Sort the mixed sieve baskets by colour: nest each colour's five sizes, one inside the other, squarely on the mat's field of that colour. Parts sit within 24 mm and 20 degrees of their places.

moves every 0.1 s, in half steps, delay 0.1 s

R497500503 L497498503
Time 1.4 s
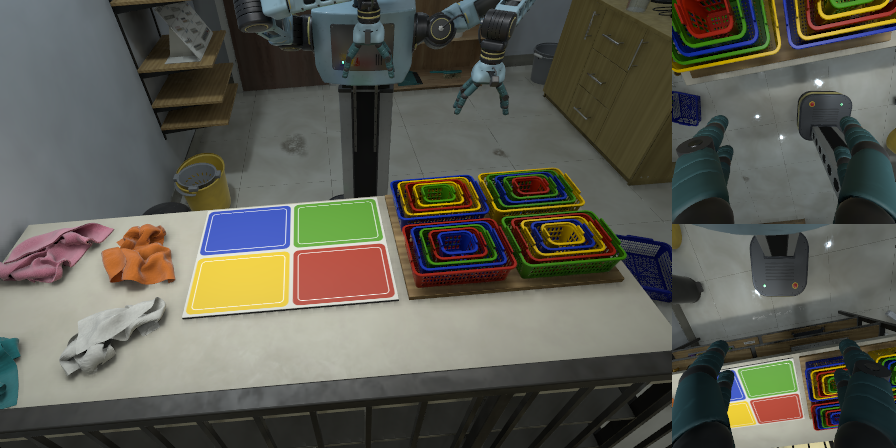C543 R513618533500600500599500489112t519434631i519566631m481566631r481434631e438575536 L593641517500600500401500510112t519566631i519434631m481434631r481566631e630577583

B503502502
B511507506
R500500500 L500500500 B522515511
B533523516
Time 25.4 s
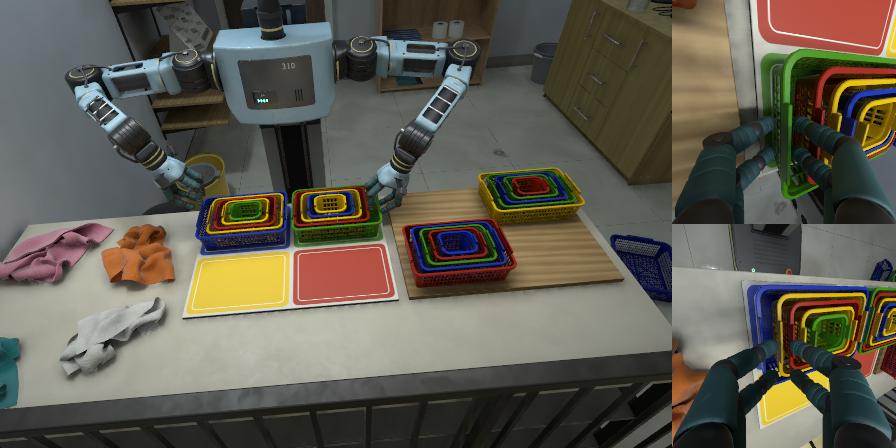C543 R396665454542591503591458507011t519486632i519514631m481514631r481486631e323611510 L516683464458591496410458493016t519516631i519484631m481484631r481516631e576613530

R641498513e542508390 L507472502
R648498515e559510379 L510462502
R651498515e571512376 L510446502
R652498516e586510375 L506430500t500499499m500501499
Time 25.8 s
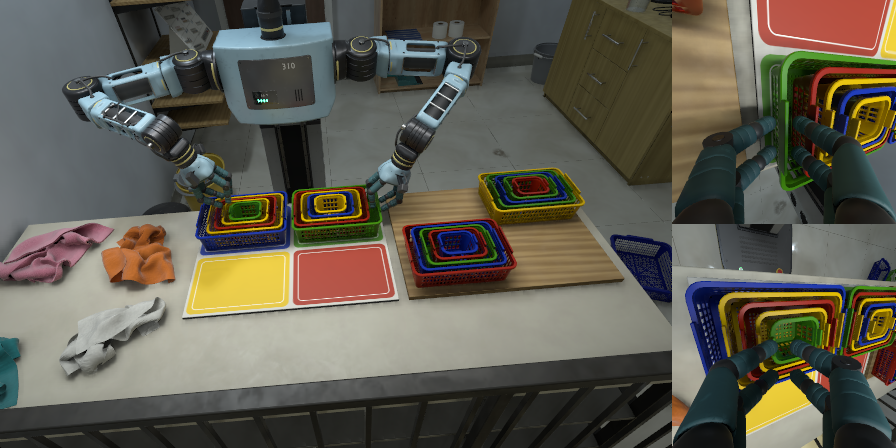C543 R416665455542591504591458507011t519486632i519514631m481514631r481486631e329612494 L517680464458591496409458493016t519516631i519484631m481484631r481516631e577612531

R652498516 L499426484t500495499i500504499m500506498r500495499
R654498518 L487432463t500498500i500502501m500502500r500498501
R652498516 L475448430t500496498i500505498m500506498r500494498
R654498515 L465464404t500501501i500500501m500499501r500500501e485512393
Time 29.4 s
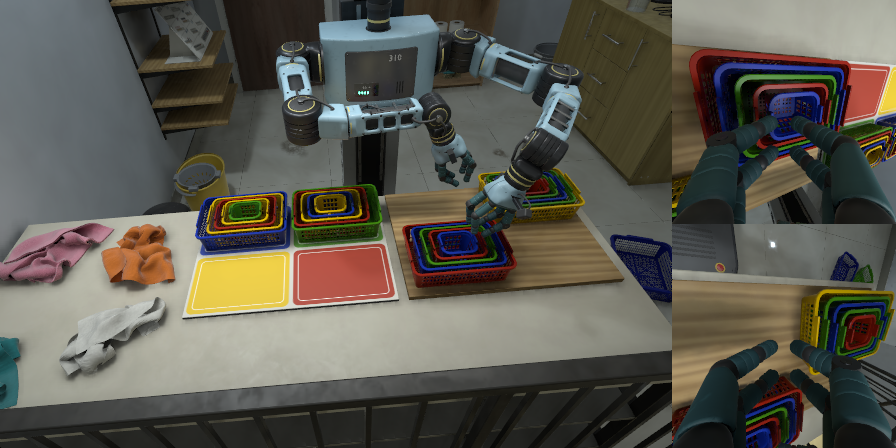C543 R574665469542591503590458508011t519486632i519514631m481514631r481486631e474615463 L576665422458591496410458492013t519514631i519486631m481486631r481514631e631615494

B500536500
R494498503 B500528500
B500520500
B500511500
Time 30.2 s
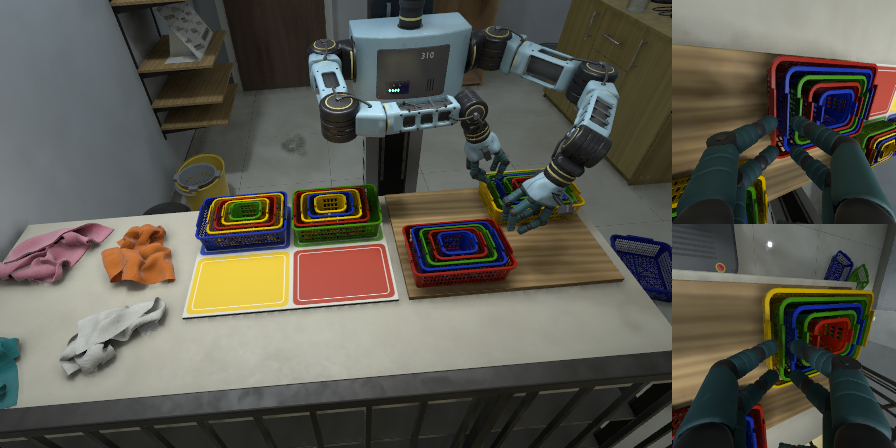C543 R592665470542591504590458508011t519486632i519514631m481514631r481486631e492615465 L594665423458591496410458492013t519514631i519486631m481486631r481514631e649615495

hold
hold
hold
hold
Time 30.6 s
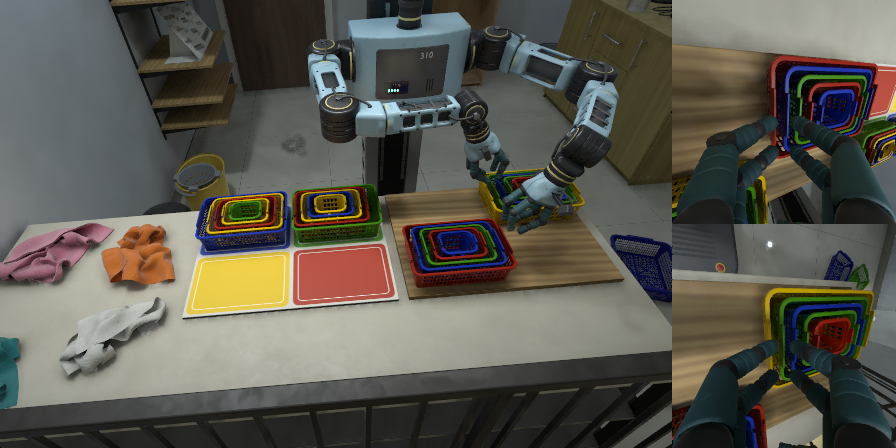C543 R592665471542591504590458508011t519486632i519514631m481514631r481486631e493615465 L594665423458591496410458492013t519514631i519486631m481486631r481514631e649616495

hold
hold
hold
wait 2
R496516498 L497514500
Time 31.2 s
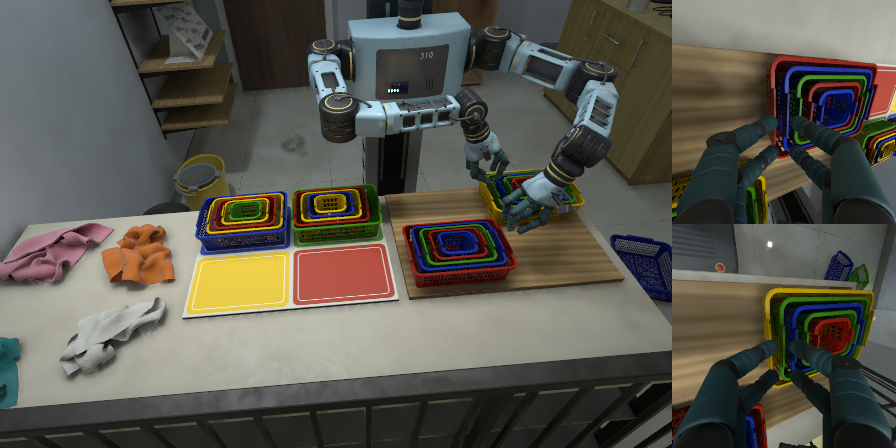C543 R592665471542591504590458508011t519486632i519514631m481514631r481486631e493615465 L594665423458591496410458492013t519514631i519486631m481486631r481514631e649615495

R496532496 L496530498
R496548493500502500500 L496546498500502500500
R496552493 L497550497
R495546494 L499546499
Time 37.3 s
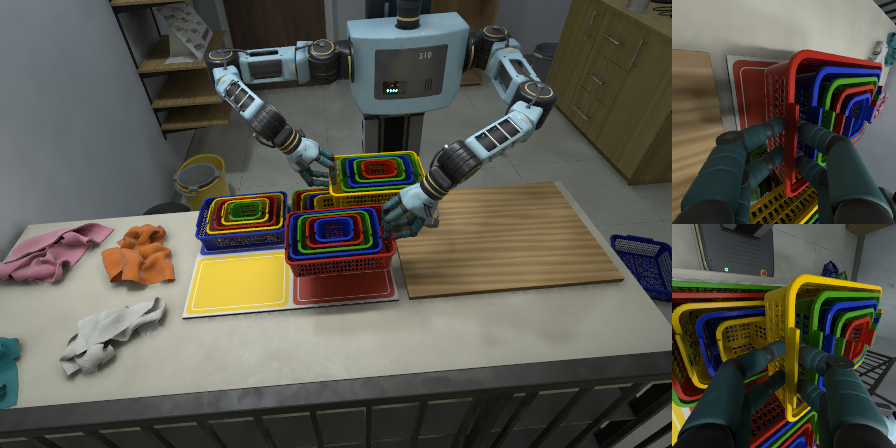C543 R484657461560580505579440506000t519496629i519509631m481508631r481496629e414608525 L520662416440580495421440494000t519508630i519495629m481495629r481508631e607618475

R500498503i500465473 L501496504500500503500
R500498503500500497500 Li500526483m500527482r500466474
hold
L503496503
Rm500464472r500525484
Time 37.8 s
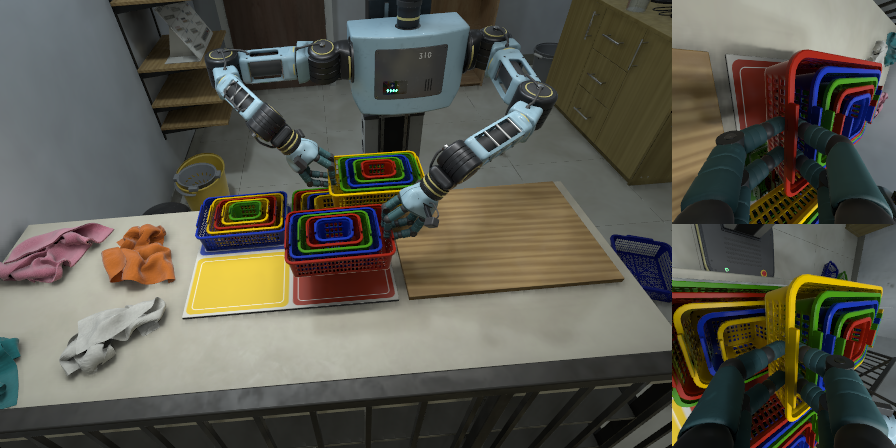C543 R484657461560580505579439506000t519496629i519509631m481508631r481496629e414608525 L520662416440580495421439494000t519508630i519495629m481495629r481508631e607618475

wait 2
L504524504
L504554507497498503500
L504584507
L503594506
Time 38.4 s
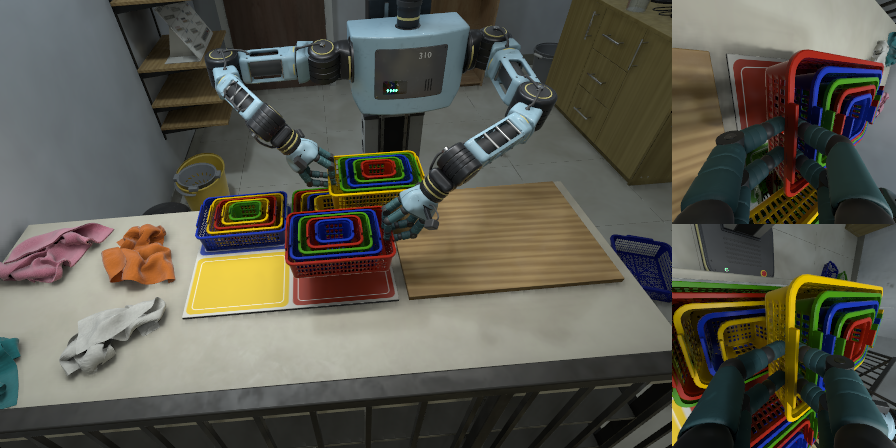C543 R484657461560580505579439506000t519496629i519508631m481508631r481496629e414608525 L520664417440580495421439494000t519508630i519495629m481495629r481508631e607619475

L503586503500500497500r500465473
Rt500517491m500464473 L501570504500500492500
L500548503501500483500
L500532503501500477500
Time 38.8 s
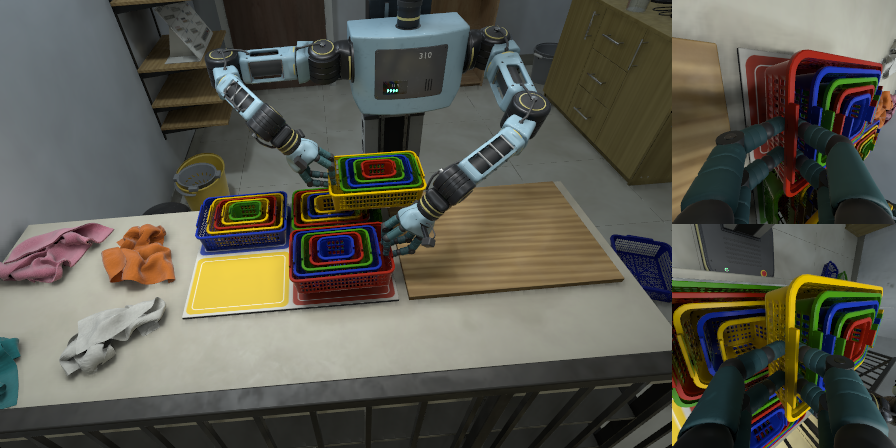C543 R484657461560580505579439506000t519496629i519508631m481508631r481496629e414608525 L521678417441581494420441493000t519508630i519495629m481495629r481507631e605625476

L498518504501500475500
L498512504501500472500t500482491i500520489m500521488r500472481
L500506503501500477500t500494497i500507497m500507497r500490495
Lt500502500i500499500m500499500r500501500
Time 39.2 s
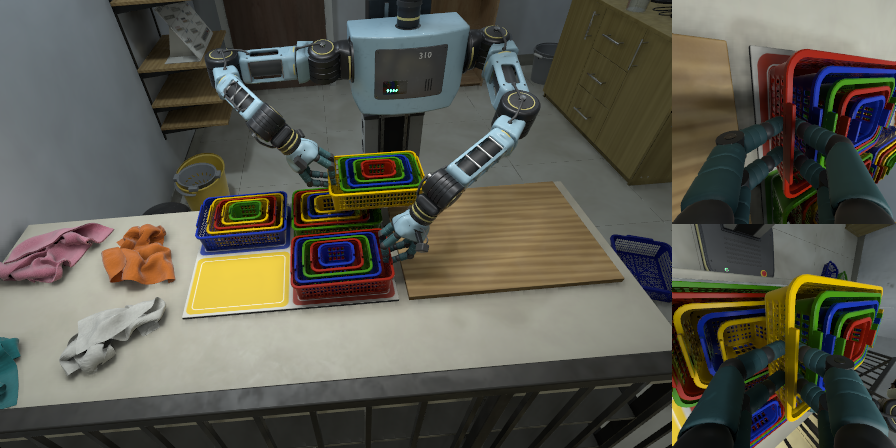C543 R484657461560580505579439506000t519496630i519508631m481508631r481496629e414608525 L520683417452588495413452493000t519507630i519495630m481495629r481507631e599624475

Ri500465472m500464472r500524485 Lt500504500i500497500m500497500r500504500
R503498503500500497500 Lt500505500i500496500m500495500r500505500
Lt500507500i500491500m500491500r500508499
L501498501t500505501i500492501m500492501r500506500
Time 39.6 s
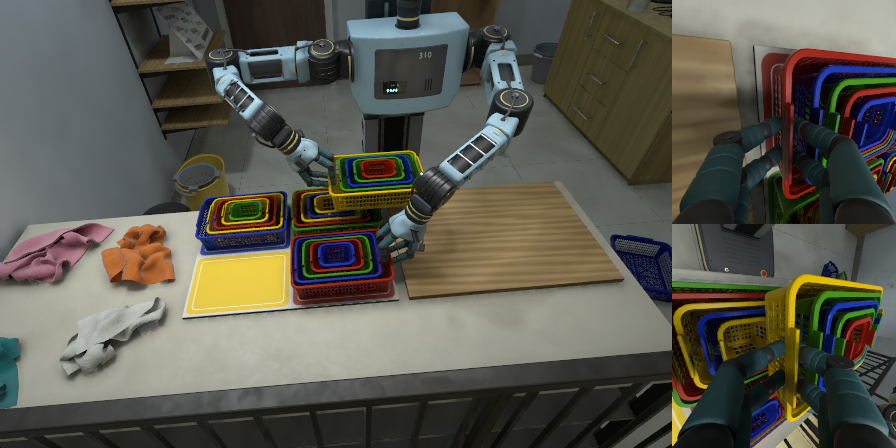C543 R484657461560580505579439506000t519496630i519508631m481508631r481496629e414608525 L520684417458590496410457493003t519511630i519492630m481492630r481511631e596622475

hold
Lm500497501
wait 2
Rt500517492i500464471r500524486 L503490503
L506480503
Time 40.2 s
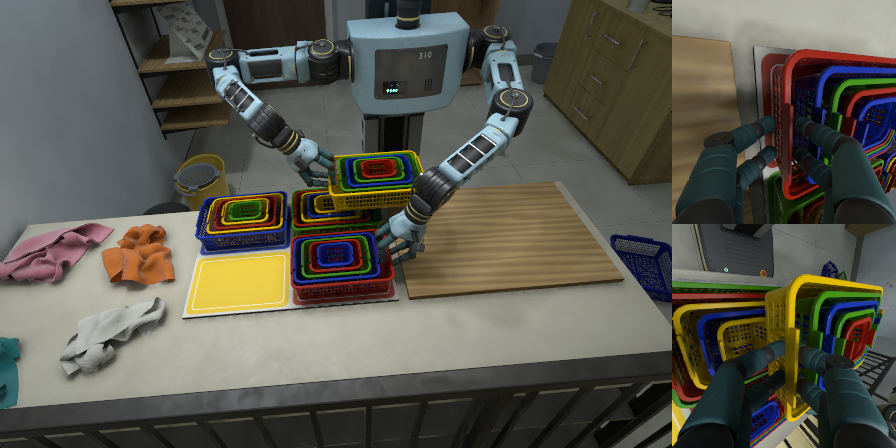C543 R484657461561579505579439506000t519496630i519508631m481508631r481496629e414608525 L520684417458590496410457493015t519516631i519484631m481484631r481516631e596622475

L510470505
L513462505
L513446505
L514430503t500495500i500504500m500504500r500496500
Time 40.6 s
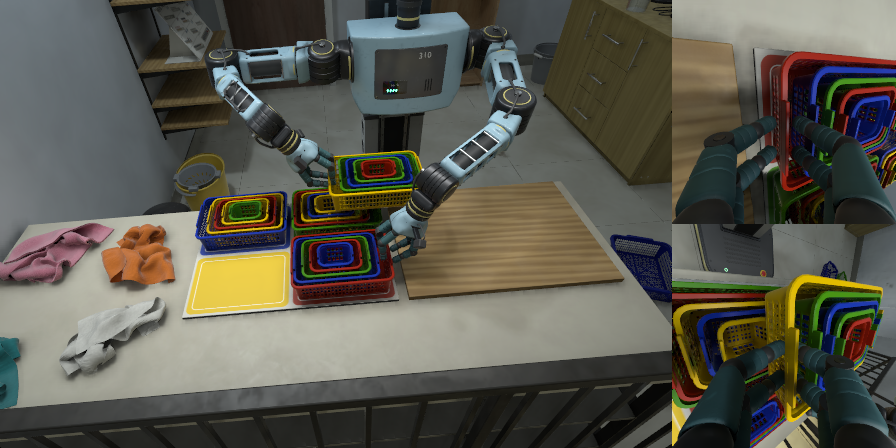C543 R484657461561579505579439506000t519496630i519508631m481508631r481495629e414608525 L521679417458590495410457493015t519516631i519484631m481484631r481516631e598620475

L532426505500500497500
L556434507500500492500t500496500r500496500
L590452509502500487500t500497499i500504499m500504499r500496499
L620470511502500484500t500494498i500509497m500509497r500492497
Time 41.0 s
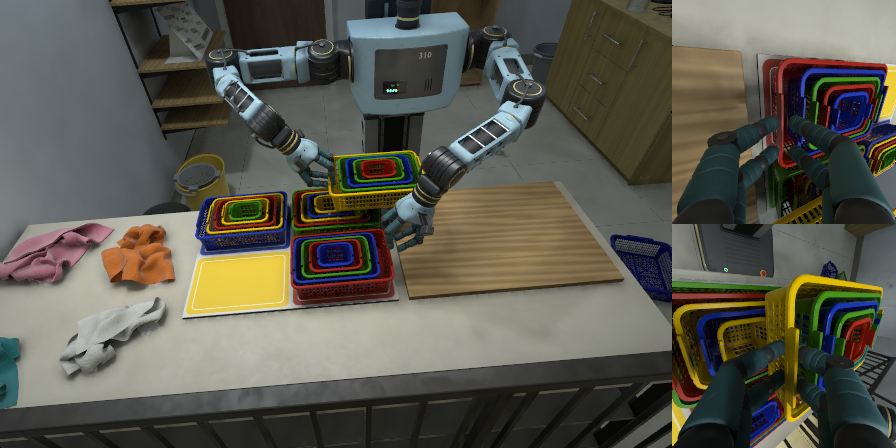C543 R484657461561579505579439506000t519496630i519508631m481508631r481495629e414608525 L525670417459591495409459493008t519512631i519488631m481487631r481513631e602616474

L638484513503500483500t500501500i500500501m500500501r500499500
R503496497 L647494513503500480500t500502501i500498501m500498501r500501501
R505496473 L651498515503502480500
R506496442 L652500513503502480500
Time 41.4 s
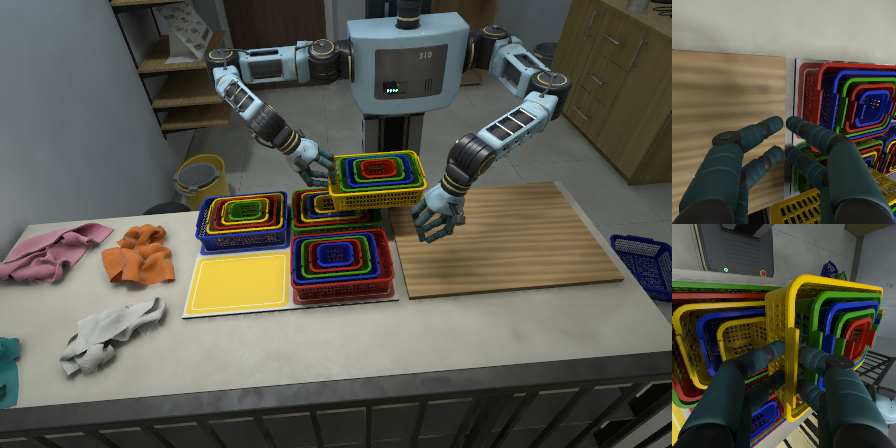C543 R484657461561579505579439506000t519496630i519508631m481508631r481495629e414608525 L544666418466594496406466492004t519510631i519491631m481490630r481510630e616612476

R509498404499500499500t500517491i500464469m500464471 L652500513503502480500
R511498377 L652502513503500480500
R516498362497498497500e542526375 L652500513505500479500
R516496356e555524372 L654500512505500479500e565482538
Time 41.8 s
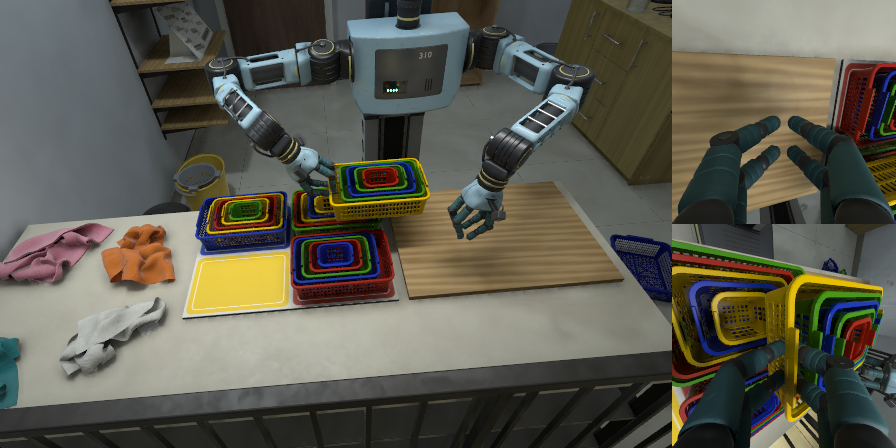C543 R485657449561579505579439506000t519496630i519508631m481508631r481495629e416612514 L567666420476597497403476493007t519512631i519489631m481488631r481511631e630610481

R516496353e566518375 L652500513503500480500
R515498358r500523487 L648500515503500480500
R514500377 L628500514502500482500
R513502406 L601500512503500486500
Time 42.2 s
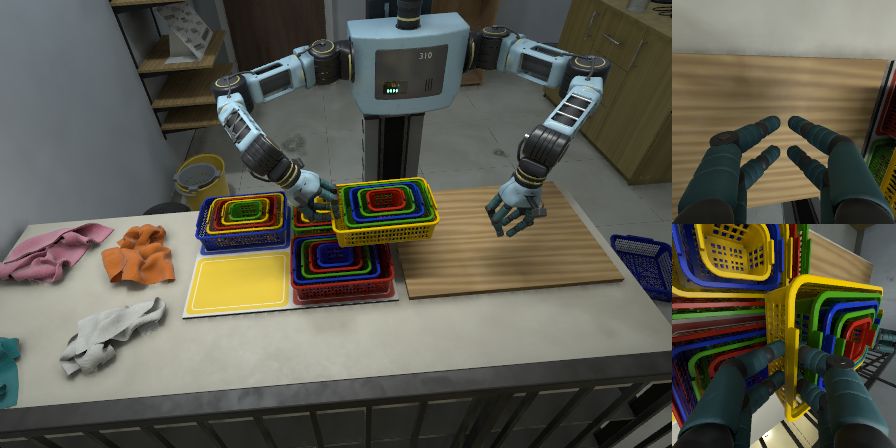C543 R487657426561579506579439507000t519496630i519508631m481508631r481495629e425615495 L590666422486599498401486492007t519512631i519488631m481488631r481511631e640608487

R508500441 L565500508
hold
hold
hold
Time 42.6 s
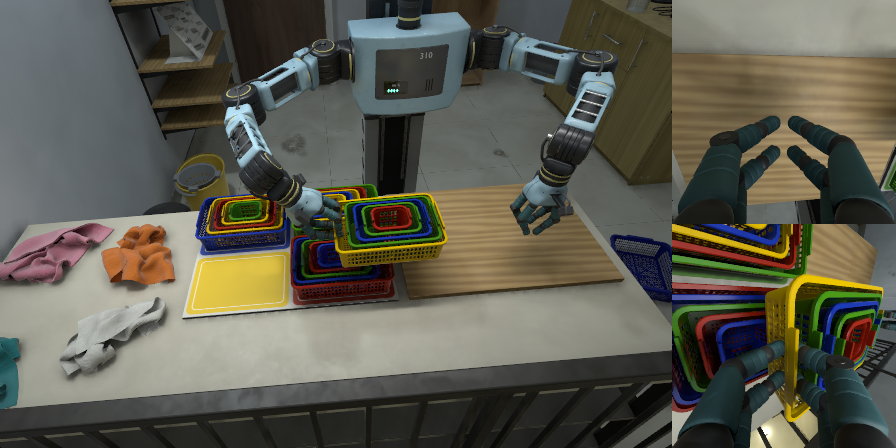C543 R488658414561579506579439507000t519496630i519508631m481508631r481495629e433616485 L603667423492600500401492492007t519512631i519488631m481488631r481511631e645607491

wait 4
R503496503
L500500503
hold
hold
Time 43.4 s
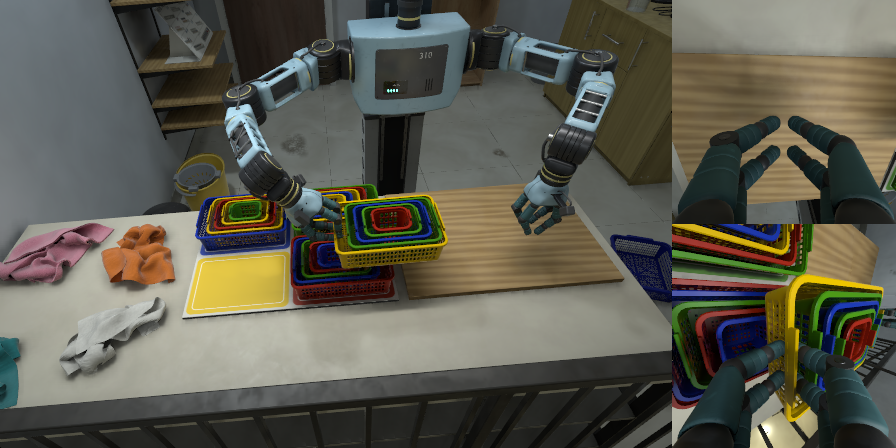C543 R488658413561579505579439508000t519496630i519508631m481508631r481495629e433616485 L603667423492600500401492492007t519512631i519488631m481488631r481511631e645607491

Rt500516492i500463468m500463470
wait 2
B500498500
B500491500
L499498501499500499500 B500482500
R494498503 B500472500
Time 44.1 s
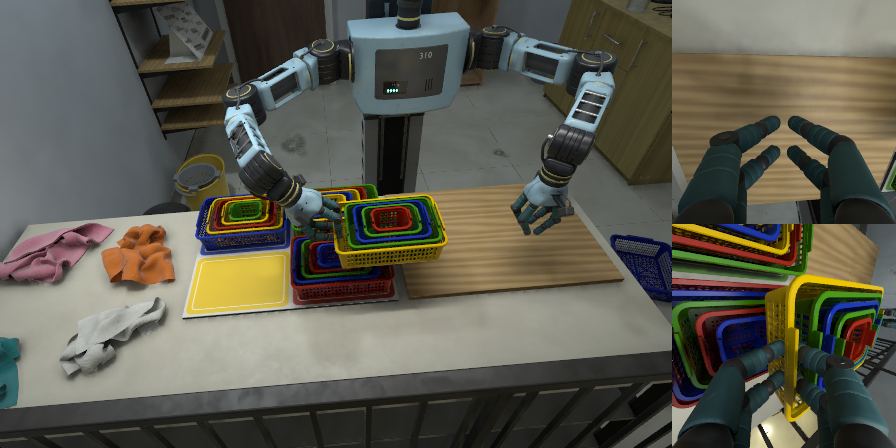C543 R488657413561579505579439508000t519496630i519508631m481507631r481495629e432616485 L603667423492600500401492492007t519512631i519488631m481488631r481511631e643607490

B500464500
B499455500
L497498503 B499448500
B500443500
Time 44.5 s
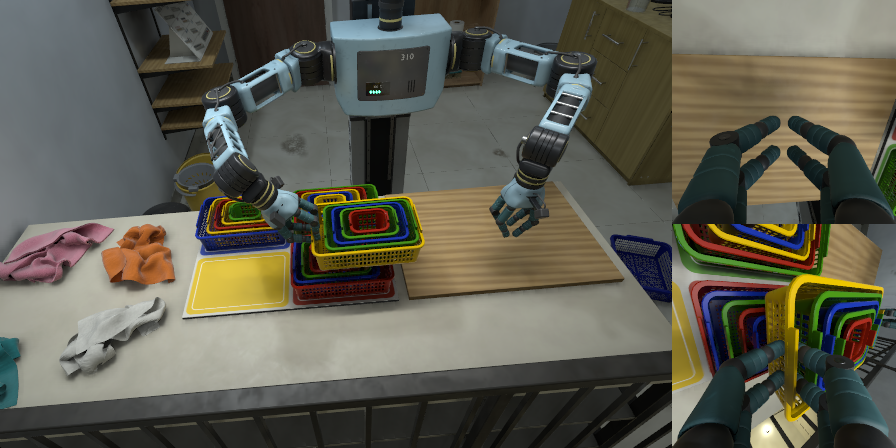C543 R473658412561579505579439507000t519496630i519508631m481507631r481495629e418616483 L588667421493600499401493492007t519512631i519488631m481488631r481511631e629607489

Rr500522488 B500439500
B499436500
B499434500
B500434500
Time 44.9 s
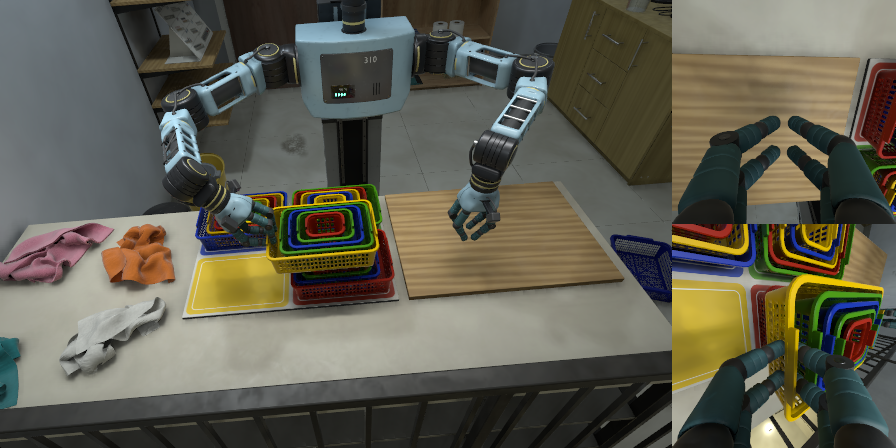C543 R448658410561579505579439507000t519496630i519508631m481507631r481495630e392616481 L563667419493600499401493492007t519512631i519488631m481488631r481511631e604607487

B500435500
B500438500
B499442500
B499448500
